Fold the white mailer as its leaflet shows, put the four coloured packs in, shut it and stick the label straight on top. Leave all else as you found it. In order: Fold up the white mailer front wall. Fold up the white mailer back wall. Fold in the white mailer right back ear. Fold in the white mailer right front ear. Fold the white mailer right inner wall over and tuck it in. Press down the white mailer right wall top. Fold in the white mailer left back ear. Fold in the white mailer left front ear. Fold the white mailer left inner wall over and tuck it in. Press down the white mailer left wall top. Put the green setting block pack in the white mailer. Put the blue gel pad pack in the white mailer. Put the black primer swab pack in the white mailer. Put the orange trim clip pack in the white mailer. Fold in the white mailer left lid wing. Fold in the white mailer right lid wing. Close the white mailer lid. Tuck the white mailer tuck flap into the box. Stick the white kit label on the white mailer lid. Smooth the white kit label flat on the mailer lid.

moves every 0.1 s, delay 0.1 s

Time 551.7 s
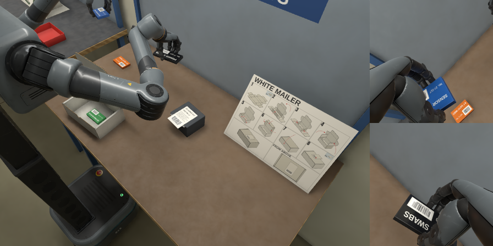C551 R472670495500600502554498584051t516510624i526576625m506577624r485577621e469633383 L393648543500600500416500445054t517489623i527419625m506419624r484419621e304656517

R496460465499495501500
R496460465499495500500
R496463468499495500500
R497477480
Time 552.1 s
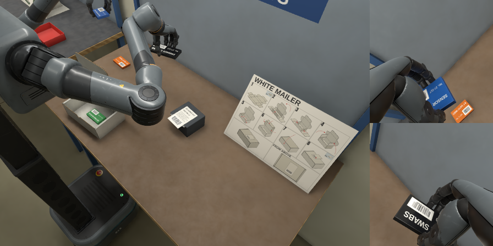C551 R471653480500600501547499588051t516510624i526576625m506577624r485577621e469620368 L393648543500600500416500445054t517489623i527419625m506419624r484419621e304656517

R499491493499499501500
hold
hold
R501500500
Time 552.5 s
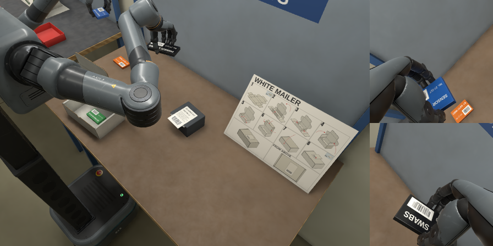C551 R470647474500600500544500590051t516510624i526576625m506577624r485577621e468614363 L393648543500600500416500445054t517489623i527419625m506419624r484419621e304656517

hold
B497500500
Rt501511499m500497500r500500501 B489500500
B476500500
